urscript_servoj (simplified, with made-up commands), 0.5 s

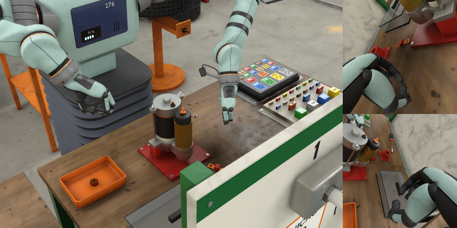R joints 128 88 -121 123 113 -41 23, 446 -218 252, 1 0 -100, 76 65 1, 6, tips 14 26 91, 15 53 92, 5 36 62. L joints 87 69 -107 115 51 -32 68, 468 182 45, 0 0 -100, -81 59 0, 1, tips 15 -28 91, 16 -47 92, 5 -38 53. Torso joints 278. Base. Camera 1133 -520 795, -64 48 -60, 62 79 -3
right: servoj([2.2370, 1.5434, -2.1077, 2.1449, 1.9760, -0.7208, 0.4003])
right: rq_move(236)
right: set_thumb([0.014, 0.026, 0.091])
right: set_index([0.015, 0.053, 0.092])
right: set_middle([0.005, 0.036, 0.062])
left: servoj([1.5154, 1.1968, -1.8677, 2.0110, 0.8876, -0.5609, 1.1905])
left: rq_move(251)
left: set_thumb([0.015, -0.028, 0.091])
left: set_index([0.016, -0.047, 0.092])
left: set_middle([0.005, -0.038, 0.053])
set_torso([0.278])
set_base([0.000, 0.000, 0.0000])

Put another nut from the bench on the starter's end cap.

right: servoj([2.2302, 1.5443, -2.0962, 2.1453, 1.9750, -0.7271, 0.4058])
right: rq_move(237)
right: set_index([0.015, 0.052, 0.092])
right: set_middle([0.005, 0.037, 0.062])
left: servoj([1.9754, 1.1586, -2.0993, 2.0384, 1.8628, -0.3641, 0.1049])
left: rq_move(255)
left: set_thumb([0.016, -0.035, 0.087])
left: set_index([0.017, -0.041, 0.089])
